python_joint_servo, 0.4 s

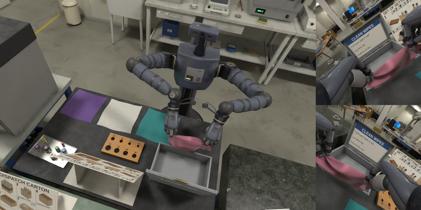R joints 118 31 -107 97 -102 64 -104, 607 -70 1025, 5 14 -99, 100 -2 5, 0, tips 11 58 116, 20 40 122, 3 65 124, -13 53 122, -27 55 110. L joints 99 37 -83 93 74 -70 51, 623 99 1024, 1 -15 -99, -98 18 -4, 0, tips 16 -40 125, 22 -52 126, 6 -53 126, -12 -47 122, -28 -49 109. Torso joints 594. Base. Camera 1234 -109 2005, -63 -7 -77, -19 98 6
right.servo_j([2.056, 0.534, -1.859, 1.700, -1.783, 1.112, -1.817])
right.gripper.move(0.000)
right.move_thumb(0.011, 0.058, 0.116)
right.move_index(0.020, 0.040, 0.122)
right.move_middle(0.003, 0.065, 0.124)
right.move_ring(-0.013, 0.053, 0.122)
right.move_little(-0.027, 0.055, 0.110)
left.servo_j([1.731, 0.640, -1.441, 1.625, 1.289, -1.227, 0.896])
left.gripper.move(0.000)
left.move_thumb(0.016, -0.040, 0.125)
left.move_index(0.022, -0.052, 0.126)
left.move_middle(0.006, -0.053, 0.126)
left.move_ring(-0.012, -0.047, 0.122)
left.move_little(-0.028, -0.049, 0.109)
torso.move(0.594)
base.move(0.000, 0.000, 0.000)

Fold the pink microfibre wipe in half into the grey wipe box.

right.servo_j([2.033, 0.498, -1.858, 1.583, -1.776, 1.079, -1.893])
right.move_thumb(0.021, 0.079, 0.102)
right.move_index(0.018, 0.024, 0.111)
right.move_middle(0.004, 0.059, 0.121)
left.servo_j([1.726, 0.590, -1.439, 1.505, 1.282, -1.188, 0.833])
left.move_thumb(0.022, -0.085, 0.096)
left.move_index(0.018, -0.024, 0.112)
left.move_middle(0.005, -0.041, 0.119)
left.move_little(-0.028, -0.050, 0.109)
